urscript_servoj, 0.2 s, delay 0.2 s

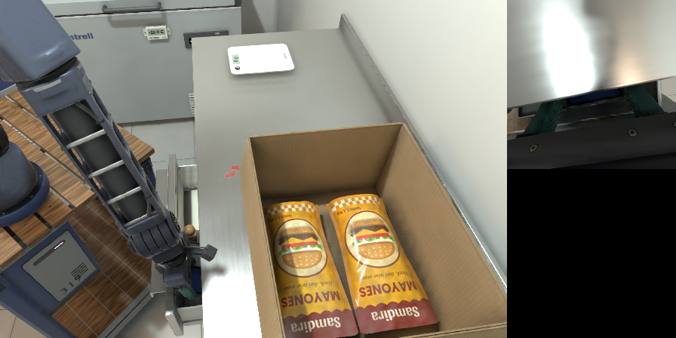R joints -16 31 -5 131 42 12 -74, 675 56 811, 13 13 -98, 71 -70 0, 75. Camera 1012 -146 1635, -39 52 -76, 79 61 0
servoj([-0.2787, 0.5428, -0.0814, 2.2799, 0.7351, 0.2153, -1.2916])
rq_move(81)

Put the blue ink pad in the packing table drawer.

servoj([-0.1773, 0.5801, 0.0233, 2.2861, 0.7751, 0.1457, -1.3566])
rq_move(105)
